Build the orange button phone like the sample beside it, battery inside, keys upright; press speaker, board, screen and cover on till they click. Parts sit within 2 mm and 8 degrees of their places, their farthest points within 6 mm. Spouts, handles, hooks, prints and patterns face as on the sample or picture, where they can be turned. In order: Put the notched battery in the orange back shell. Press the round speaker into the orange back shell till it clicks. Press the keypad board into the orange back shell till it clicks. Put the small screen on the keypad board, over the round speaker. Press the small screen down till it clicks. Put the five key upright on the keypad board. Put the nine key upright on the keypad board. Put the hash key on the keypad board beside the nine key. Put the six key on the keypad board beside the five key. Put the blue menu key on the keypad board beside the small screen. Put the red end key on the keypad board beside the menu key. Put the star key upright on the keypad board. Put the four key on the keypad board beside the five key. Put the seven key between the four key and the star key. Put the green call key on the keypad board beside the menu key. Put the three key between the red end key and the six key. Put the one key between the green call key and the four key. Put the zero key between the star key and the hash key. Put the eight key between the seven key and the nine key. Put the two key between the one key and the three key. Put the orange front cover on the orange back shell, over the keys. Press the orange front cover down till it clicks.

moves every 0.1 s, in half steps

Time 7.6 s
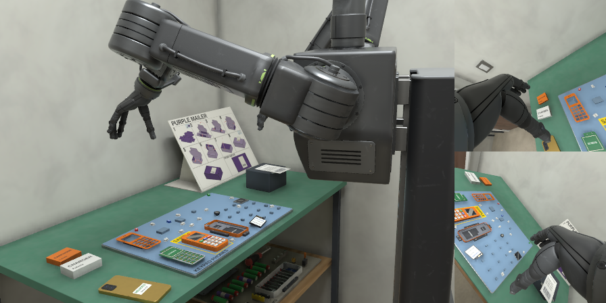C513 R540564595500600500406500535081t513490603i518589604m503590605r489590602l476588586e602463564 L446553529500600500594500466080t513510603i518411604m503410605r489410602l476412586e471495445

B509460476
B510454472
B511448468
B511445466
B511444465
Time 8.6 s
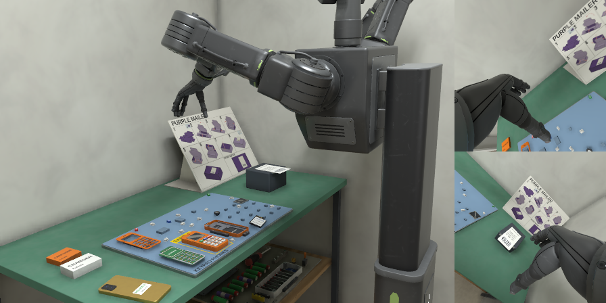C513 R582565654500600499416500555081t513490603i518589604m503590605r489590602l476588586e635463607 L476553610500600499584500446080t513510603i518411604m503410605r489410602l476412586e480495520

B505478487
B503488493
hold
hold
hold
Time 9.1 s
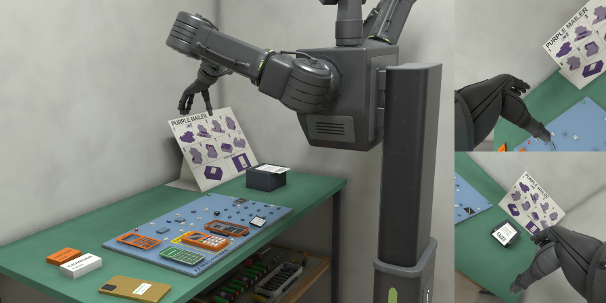C513 R586564657500600500417500556081t513490603i518589604m503590605r489590602l476588586e639463612 L478553615500600500583500444080t513510603i518411604m503410605r489410602l476412586e482495528

hold
hold
L503500501
R501506497e498508501 L501506497e500510500
R499518494e498522501 L499520494e500522500
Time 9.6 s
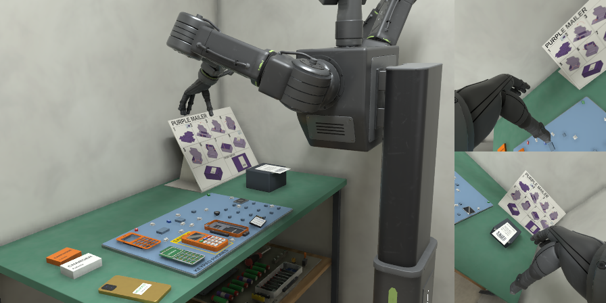C513 R586565658500600499417500556081t513490603i518589604m503590605r489590602l476588586e639463612 L479554616500600500583500444080t513510603i518411604m503410605r489410602l476412586e482495529

R499536494e499540503 L499538494e501540502
R500554496e506558508 L500554496e499554503
R501566497e515570513 L501566497e499562503
R502564499e511568510 L502562499e499562503
R501558497e504562505 L501558497e499558503
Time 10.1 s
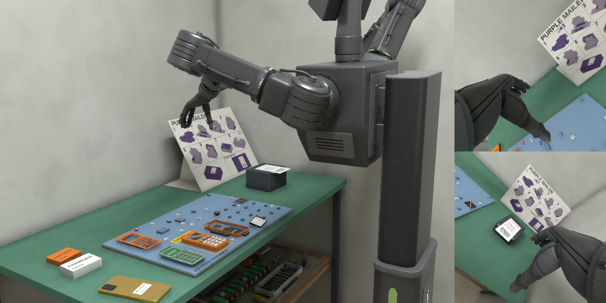C513 R586577657500600499417500556081t513490603i518589604m503590605r489590602l476588586e641474613 L478565616500600500583500444080t513510603i518411604m503410605r489410602l476412586e482505529

R500554496e499558503 L500554496e500558500
R500554496e499556503 L499554494e500558500
R500552496e496556502 L500554496e501558502
R501554497e497556504 L501554497e501558502
R501552497e496552500 L502552499e501556502
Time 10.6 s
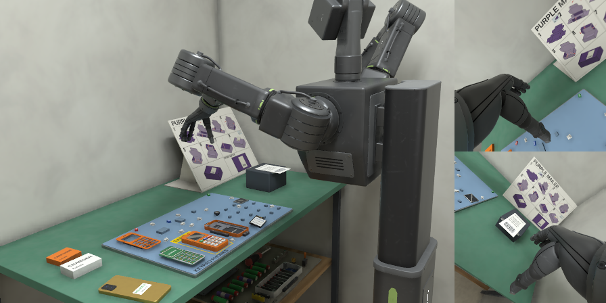C513 R586588657500600500417500556081t513490603i518589604m503590605r489590602l476588586e641486613 L478577616500600500583500444080t513510603i518411604m503410605r489410602l476412586e482516529

R501544497e484542494 L501542497e503550501
Re481526491 L501528497e502536499
R500512496 L500512496
hold
hold
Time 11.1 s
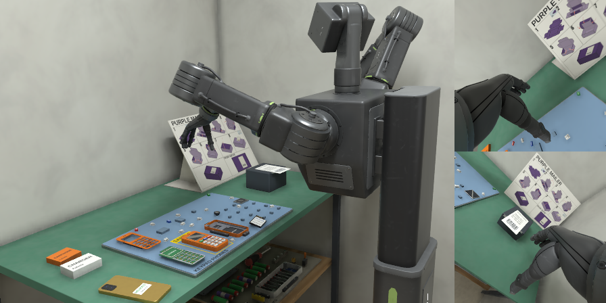C513 R586592657500600500417500556081t513490603i518589604m503590605r489590602l476588586e639491612 L478581615500600500583500444080t513510603i518411604m503410605r489410602l476412586e482523529

hold
hold
hold
hold
Li499500500m500508500r500503501
Li497500500m500529494r500520500l501510505
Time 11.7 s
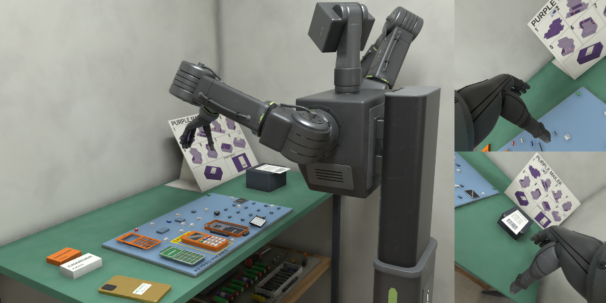C513 R586593657500600500417500556081t513490603i518589604m503590605r489590602l476588586e639491612 L478581616500600500583500444080t513510603i517411604m503415605r489412603l476412586e482523529

Li496500500m501547476r501549484l504536503
Li496500500m502542464r502551462l506553484
Lm502523467r502533458l505543462
R501498497 Ll502519464
Lm500502493l500501480
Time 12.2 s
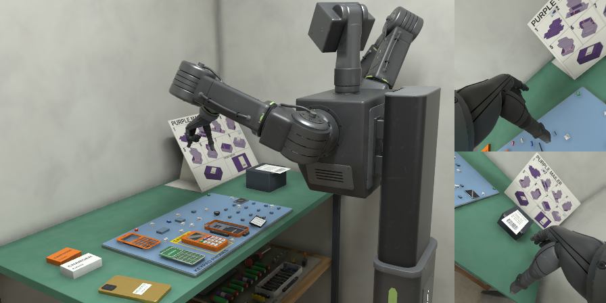C513 R586593657500600500417500556081t513490603i518589604m503590605r489590602l476588586e639491612 L478581616500600500583500444060t513511603i513412604m505463566r492467560l482468555e482523529

Lm500501495l500498494
Lm500500497r500500496l500500496
Ri499500500m500492500r500497501 Lr500499496
Ri497500500m500471494r500480500l501490505
Ri496500500m501453476r501451484l504464503
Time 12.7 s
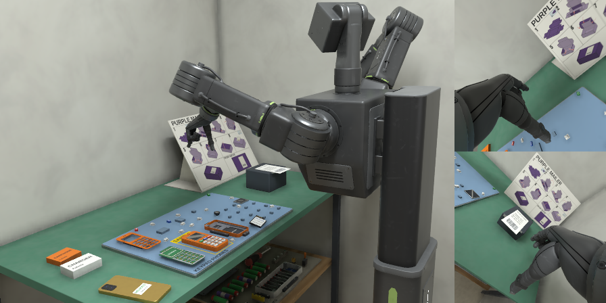C513 R586593657500600500417500556077t513490603i516589604m503570603r489577603l477582589e639491612 L478581616500600500583500444060t513511603i513412604m505463563r492466556l482467550e482523529

Ri496500500m502458464r502449462l506447484
Rm502477467r502467457l505457462
Rl502481463
Rm500498493l500498478
Rm500499495l500500495
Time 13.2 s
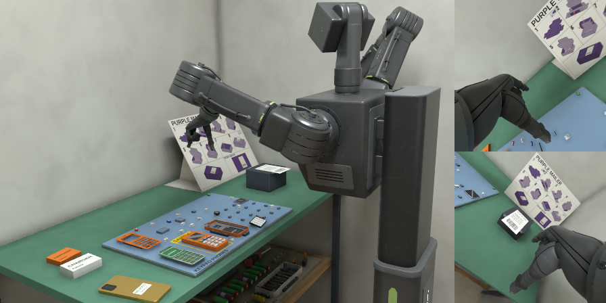C513 R586592657500600500417500556060t513489603i513588604m505537565r492533559l482532552e639491612 L478581616500600500583500444060t513511603i513412604m505463563r492466556l482467550e482523529

Rr500501497l500501497
R500500500501502502500m500500498r500500498l500500499
R498504505501504506500
R496510511501508511500r500500499
R491518518500510513500
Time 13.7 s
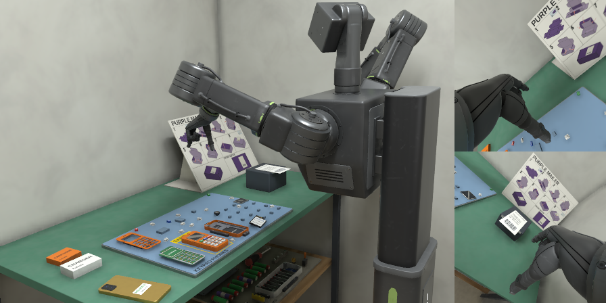C513 R585594659496600500419497559060t513489603i513588604m505536563r492533556l482532551e642494613 L478581616500600500583500444060t513511603i513412604m505463563r492466556l482467550e482523529

R481526520497512517500e577592537
R464536517496512520500e584622547
R441544506490506520500e579650560
R413546494487498519500e556670573
R382542480485488516500e521680587
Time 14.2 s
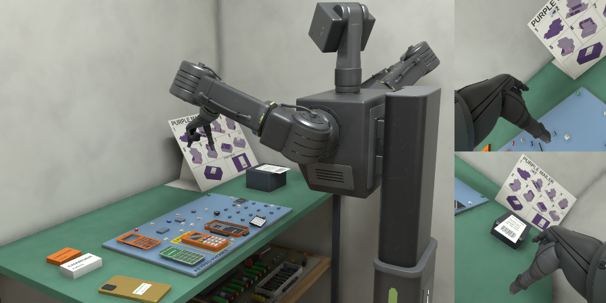C513 R575602661483598494423490563060t513489603i513588604m505536563r492533556l482532551e658518622 L479581616500600500583500444060t513511603i513412604m505463563r492466556l482467550e482523529

R356530462485476511500e483678596
R337512444489464505500e440662603
R328490426496452500500e407634603
R333468413502444495500e378602597
R348450408511440490500e361566585 Le500500500
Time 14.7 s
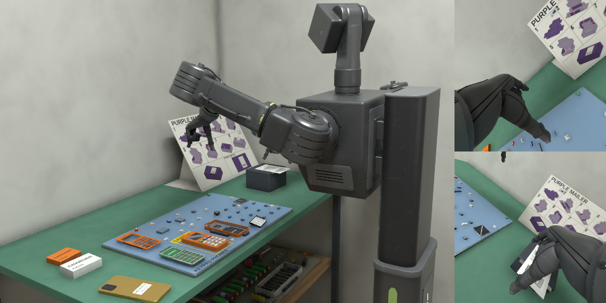C513 R542602649485598484408492539060t513489603i513588604m505536563r492533556l482532551e647549643 L478581616500600500583500444060t513511603i513412604m505463563r492466556l482467550e482523528

R368440407517440490500e358532574
R394436415523444487500e364502558
R419438426525452488500e380484541
R441446441525462488500e402474526 Le501500502
R462460456520472491500e428478516
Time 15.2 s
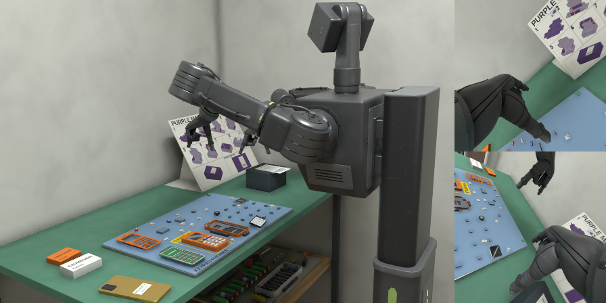C513 R523591635498600496400498505060t513489603i513588604m505536563r492533556l482532551e622551654 L478581616500600500583500444060t513511603i513412604m505463563r492466556l482467550e482523528

R478474473513482494500e458482509
hold
hold
hold
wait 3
R500498496
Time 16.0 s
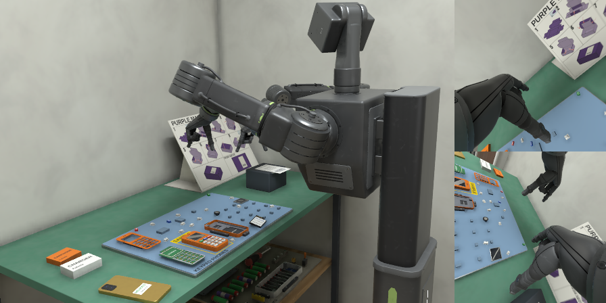C513 R521589633500600500400500499060t513489603i513588604m505536563r492533556l482532551e616549655 L478581616500600500583500444060t513511603i513412604m505463563r492466556l482467550e482523529

R499498494
hold
hold
hold
R494500487500492500500t500502501i500498501 L508500489499516498500t500498501i500502501
R488502479500486500500t500507501i500493500 L519502480499534498500t500493501i500507500
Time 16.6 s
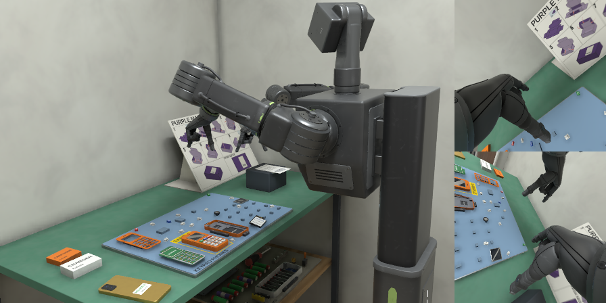C513 R521589633500600500400500499060t513489603i513588604m505536563r492533556l482532551e616549655 L478581616500600500583500444060t513511603i513412604m505463563r492466556l482467550e482523528

R488502479500486500500t500510499i500488494 L531510468496560497500t500490499i500512494
Rt500512494i500488489 L541516456494580496500t500488494i500513489
Ri500489487 L550526448494596496500i500511487e463524431
R500498496i500490492 L558532444491604495500i500509492
Ri501490496 L560538443492610497500i500503496
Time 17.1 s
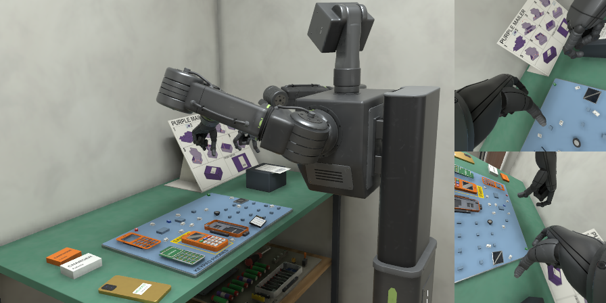C513 R519589630500600500400500492031t514509605i513568592m505536563r492533556l482532551e614549656 L487585607501600495541495409031t514491605i513432592m505463563r492466556l482467550e475526516

Rt499496490i501491499 L560542443490612498500t499504490i500503499
Rt499500488i501495500 L559548441491612500500t499500488
R497500495500496500500t500508491i501495500 L560552441492612502500t500492491
R485508478502482499500t500511494 L563558442492612502500t500491500i501508498m500500499r500500499e484560485
R472518460502468499500t501510497i500498500 L563562442493612503500t499501499i500501500r500501500
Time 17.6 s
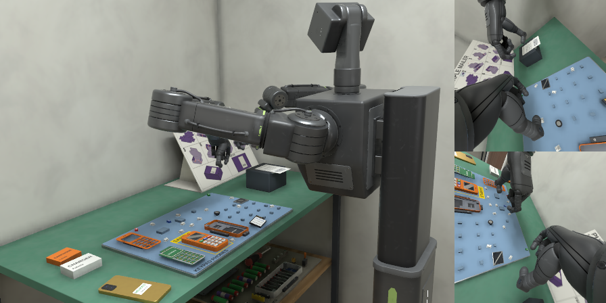C513 R519590630500600500401500489022t513512591i514558591m505536563r492533556l482532551e613549656 L498595596493599490465488407026t513488593i513436591m505463563r492466555l482467550e470537509

R460528444500454500500t501505499 L563568442493614503500t500499498i500498501
R452538436500448500500 L562572440494614505500t500502496i499496501
R450546431501444502500t500502500 L562574440494614507500t501498497m500500501e501560526
R450552431501442502500t500504500 L562578440495612509500t500495499i500504499r500499500e504550531
R452558430499442503500t500502499i501497499r500500499l501501499 L564580439497612508500t500498500i500499500e508546536
